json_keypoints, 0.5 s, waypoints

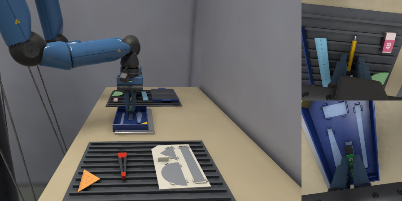R 438 -5 38, -1 0 -100, -100 1 1, 13. L 435 227 39, 0 0 -100, -100 9 0, 22. Base. Camera 472 -848 317, 5 96 -29, 100 -5 1
{"right": {"points": [438.7, -4.9, 158.1, 454.4, -5.5, 38.0, 421.7, -5.2, 38.2]}, "left": {"points": [434.8, 227.4, 159.1, 413.8, 229.0, 39.1, 455.7, 225.0, 39.1]}, "base": [0.0, 0.0, 0.000]}

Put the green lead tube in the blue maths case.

{"right": {"points": [438.1, -5.2, 135.2, 448.2, -5.5, 15.2, 428.1, -5.4, 15.2]}, "left": {"points": [434.6, 225.8, 140.9, 413.6, 227.2, 20.9, 455.5, 223.6, 20.8]}, "base": [0.1, -0.1, 0.000]}
